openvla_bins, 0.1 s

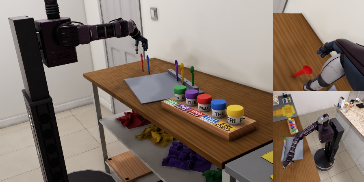R 32 -266 1924, 10 94 34, 66 -31 68, 70, tips 13 -2 105, 20 80 105, 6 80 105, -8 34 56, -18 33 50. Base. Camera 549, -9 -94 -34

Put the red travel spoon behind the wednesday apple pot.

128 128 128 128 128 128 220 128 128 128 128 128 128 128 128 128 128 128 128 128 128 128 128 128 128
